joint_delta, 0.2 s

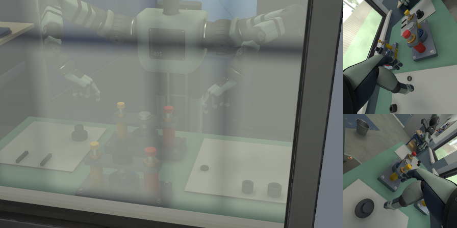R joints 139 49 32 103 29 -50 -108, 440 -220 168, -10 1 -100, 4 100 1, 70, tips 13 -2 105, 20 81 106, 5 81 106, -8 34 55. L joints 146 64 37 117 41 -21 -87, 451 247 173, 0 0 -100, -59 81 0, 56, tips 12 -5 105, 20 -73 105, 5 -73 105, -9 -34 55. Torso joints 736. Base. Camera 1944 450 844, -88 -21 -42, -23 97 -1

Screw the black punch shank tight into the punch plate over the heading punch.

R445472458439500443372499t500500500i500499500m500500500r500500500 L500500500500500500499501t500501500i500500500m500500500r500500500 B500500500
